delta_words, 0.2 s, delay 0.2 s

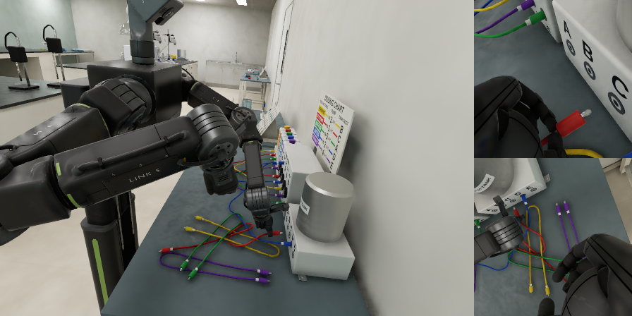R -11 262 499, -19 32 93, 41 89 -22, 11, tips 14 23 90, 15 56 92, 5 36 63, -9 34 55, -18 33 50. L 173 597 685, 30 92 -25, -6 -24 -97, 0, tips 14 -31 90, 16 -43 92, 6 -38 52, -9 -36 47, -19 -35 43. Base. Camera 628, 4 41 91, 100 -9 0

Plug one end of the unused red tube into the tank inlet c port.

R right 0 open 1t500500499i500500500m500500499r500500500l501500499 L right 1 near 1 tipaway 0 open 1t501494498i501507496r500500500l501501501 B500500500
